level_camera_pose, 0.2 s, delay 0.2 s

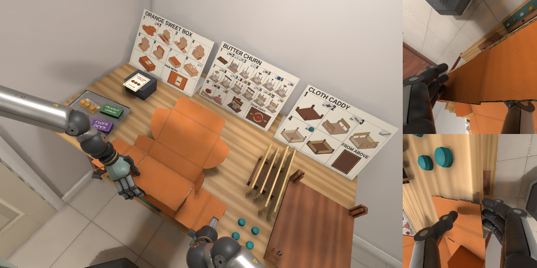R 178 816 180, 26 85 47, -43 53 -73, 46, tips 0 -33 145, 23 32 147, 0 31 147, -23 32 147. L -97 793 332, 53 83 -17, -12 27 95, 81, tips 0 50 144, 23 -49 147, 0 -49 147, -23 -55 146. Base. Camera 828, 15 79 59, 98 -19 0
R545704295526585547457553427046t500500500i500500500m500500500r500500500 L476698333553583483488527595081t500500500i500500500m500500500r500500500 B500500500

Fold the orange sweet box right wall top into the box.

R550692299521584551456554429047 L475701332552583480486532594083t500501500r500504501
